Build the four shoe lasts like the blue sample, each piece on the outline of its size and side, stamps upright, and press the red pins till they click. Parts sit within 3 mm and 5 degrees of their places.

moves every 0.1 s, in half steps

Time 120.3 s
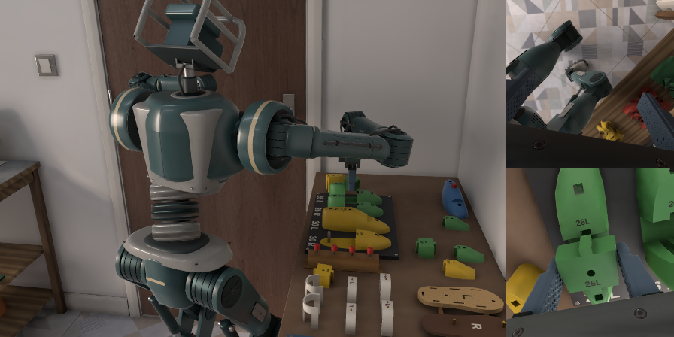C521 R574665625500600499482499402054e584607552 L459632630500600500597500523110e402586678

R498520500
R500518500
R500518500
R500522500
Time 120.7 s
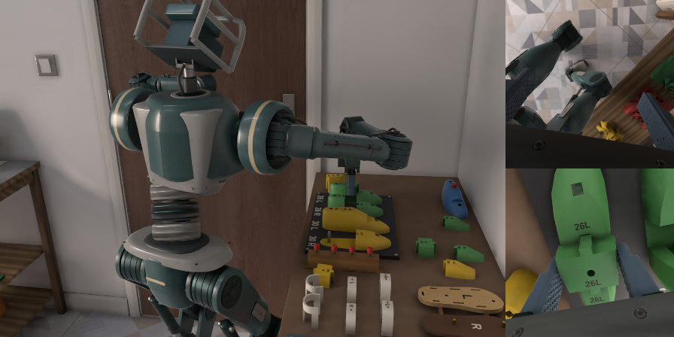C521 R573669625500600499482499402054e583608553 L459632630500600500597500523110e402586678

R500524500
R500526500
R500524500
R500522500
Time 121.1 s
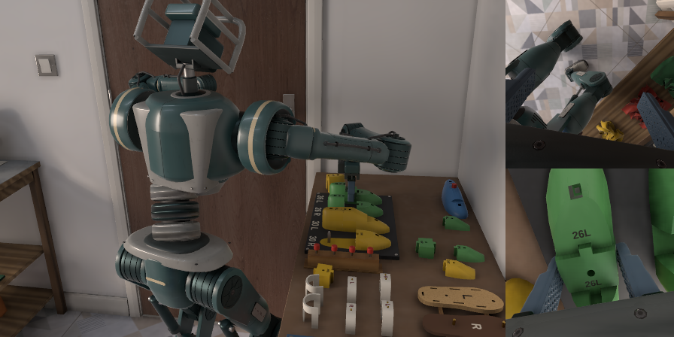C521 R574675625500600499482499402054e583610553 L459632630500600500597500523110e402586678

R500516500
R500508500
hold
hold
R500502500500500500511
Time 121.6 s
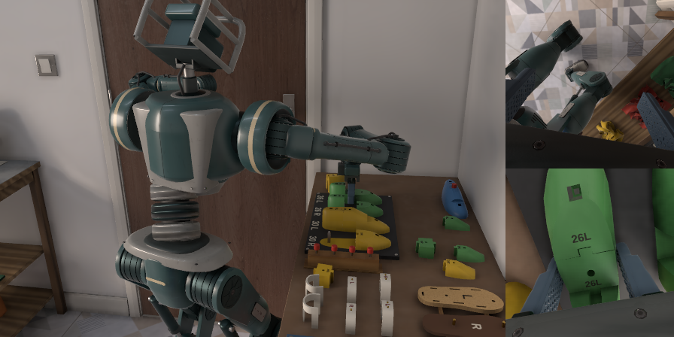C521 R574676625500600499482499402054e583611553 L459632630500600500597500523110e402586678

hold
hold
hold
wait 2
R500486500
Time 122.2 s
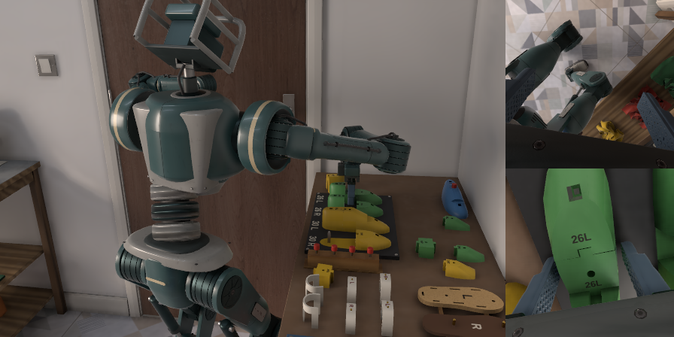C521 R574676625500600499482499402065e583611553 L459632630500600500597500523110e402586678

R500468500
R500436500
R502410500e508460498
R507404496
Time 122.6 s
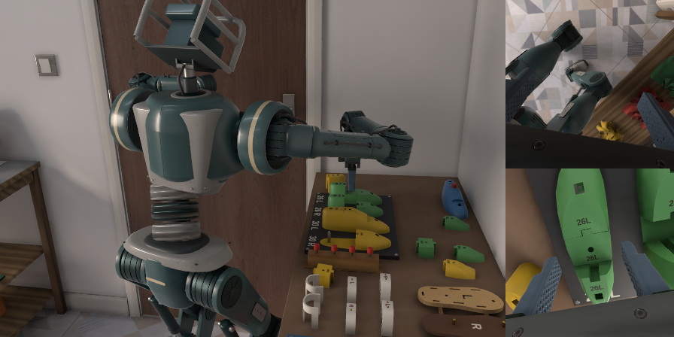C521 R574662625500600500482500402065e584606552 L459632630500600500597500523110e402586678

R518420488500502500494
R543452470
R571480452500502500500
R595494439500504500500
